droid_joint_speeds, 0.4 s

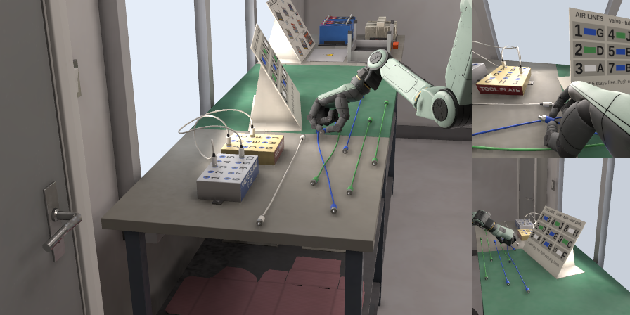R joints 55 9 95 42 -84 -22, 488 -284 22, 17 46 -87, 94 -35 0, 0, tips 20 43 128, 25 69 131, 8 54 76, -14 52 67. Torso joints 733. Base. Camera 274 1637 673, 23 -91 -35, -97 -23 -4

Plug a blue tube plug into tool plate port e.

[0.00, 0.00, 0.00, 0.00, 0.00, 0.00, 1.00, 0.000, 0.000, 0.000, 0.000, 0.000, 0.000, 0.000, 0.000, 0.000, 0.000, 0.000, 0.000, 0.000, 0.000, 0.000, 0.000]
